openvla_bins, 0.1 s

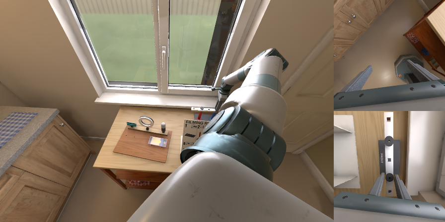R 413 -20 1006, 0 69 72, 24 -70 67, 37. L -529 480 392, 0 69 73, 63 -57 53, 128. Base. Head -51 47. Camera 1673, 0 -68 -73

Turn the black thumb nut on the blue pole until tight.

128 128 127 130 102 101 73 128 128 128 128 128 128 255 128 128 128 128 128
